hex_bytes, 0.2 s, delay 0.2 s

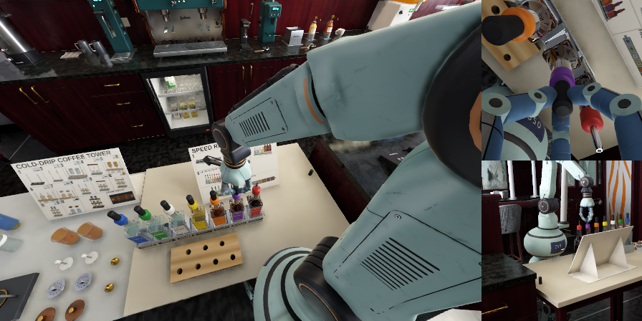R -15 493 279, 0 100 0, 76 0 65, 11, tips 0 -14 145, 13 7 145, -11 5 145. Base. Camera 1552, 0 77 63, 100 0 0

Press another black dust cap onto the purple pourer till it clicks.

7FF8007DB800800800DF88007F180180D8008037F280A803800800800
